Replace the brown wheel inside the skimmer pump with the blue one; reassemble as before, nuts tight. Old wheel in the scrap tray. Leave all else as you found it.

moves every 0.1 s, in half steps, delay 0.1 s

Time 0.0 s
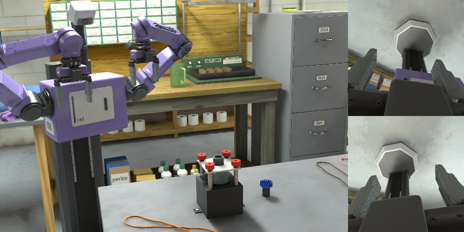C516 R409583599500600500418500442094e327548602 L466577658500600500418500443094e503547730

hold
R500494500 L500494500
R500480500e500482500 L500480500e500482500
R500462500e501462501 L500462500e500462500
R500442500e501444501 L500442500e500446500
R499434501e500436503 L499434501e497438500
R499432501e500436503 L499432501e497436500
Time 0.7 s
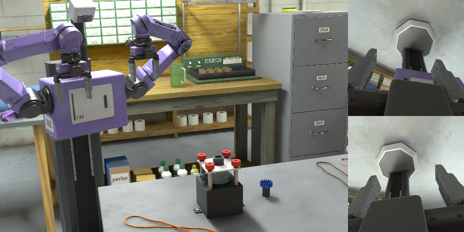C516 R409578599500600500418500442094e327543603 L466573658500600500418500443094e503543730

R500442500e500440500 L500442500e500440500
R500460500e499454496 L500460500e503452500
hold
hold
hold
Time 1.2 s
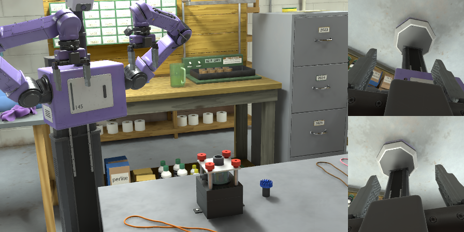C516 R408569599500600500418500442094e327533602 L466563659500600500418500443094e503533730

R500498500 L500498500
hold
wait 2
B503500502
B510500506
B520500513
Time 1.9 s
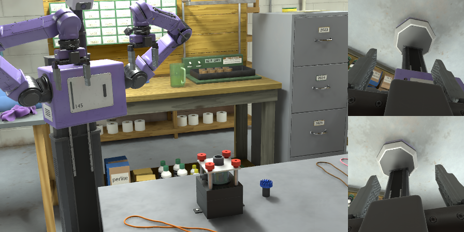C516 R409568599500600500418500442094e327533602 L466562658500600500418500443094e503532730

B531501520
B542501526
R507502496 B551501531
B558502535
B564502541
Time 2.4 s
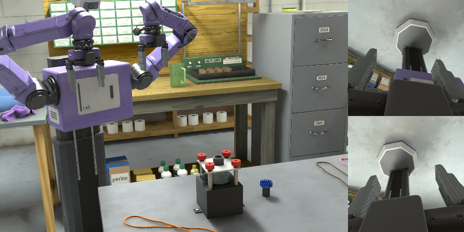C516 R423568590500600500422500438094e344533585 L476562652500600500422500438094e511532724

L501500501 B569503543
L504500501 B572503543
B574503546
R503500500 B574503544
B572503545
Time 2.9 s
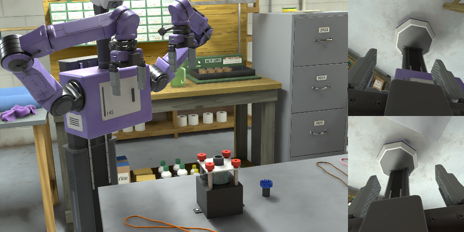C516 R464568568500600500433500426094e384533553 L507562638500600500433500426094e528532716

B569503543
B564503539
B558502535
B550502529
B541501524
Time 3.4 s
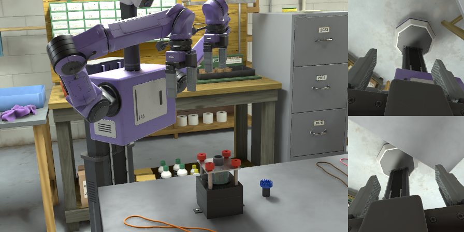C516 R505568554500600500444500417094e427533528 L537563630500600500444500417094e546532710

B531501519
B521501512
R493498501 L493498501 B511501507
R493498501
hold
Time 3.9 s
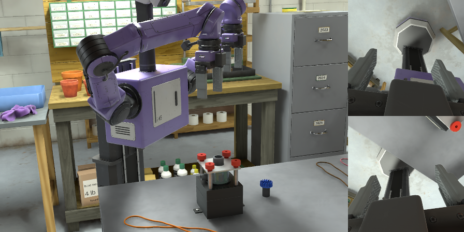C516 R523568550499600500449500414094e447533519 L550563628500600500449500414094e554532708

hold
hold
hold
hold
hold
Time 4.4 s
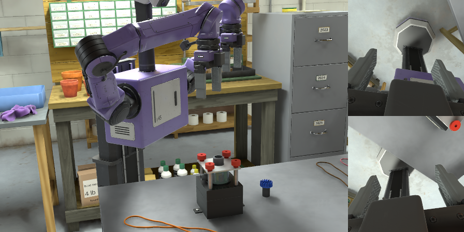C516 R522568550500600500449500414094e446533519 L549562628500600500449500414094e554532708

hold
R501498487500512500494
R507500473500524500485
R512510459500536500500
R514524449500542500493
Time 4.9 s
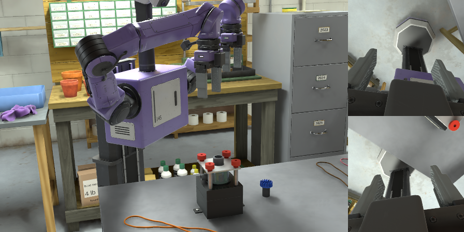C516 R522568549500600500446500416079e446533519 L549562628500600500449500414094e554532708

R515536445500546500500
R514542443500548500492e497518486
R515546445500550500500e498518484
R515546448500550500493e498520484
R514548449499550499500
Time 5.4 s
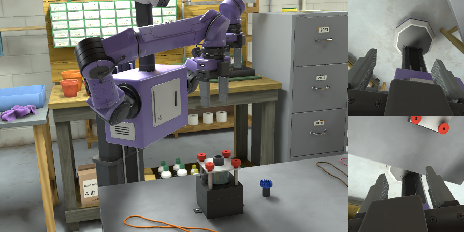C516 R525574539500600500424500435064e445535518 L549562628500600500449500414094e554532708

R514548449499548499493
R512550450499548499500
R512552450500548500493
R512554453500550500500
R512554453500550500495e506516489
